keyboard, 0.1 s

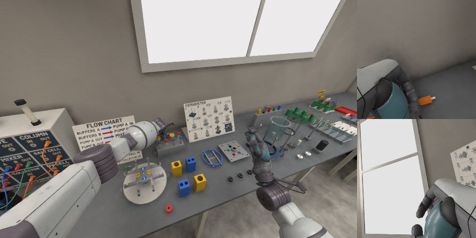R 284 343 395, -57 -79 24, 31 6 95, 6, tips 24 39 133, 26 78 135, 8 54 93. L -113 740 812, 19 98 9, 42 0 -91, 0, tips 25 -48 131, 28 -62 134, 9 -54 90. Base. Camera 1537, 0 58 82, 100 0 0

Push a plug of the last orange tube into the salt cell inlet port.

L> r5 thumb 0 1 1 index 0 -1 2 middle 0 0 -2
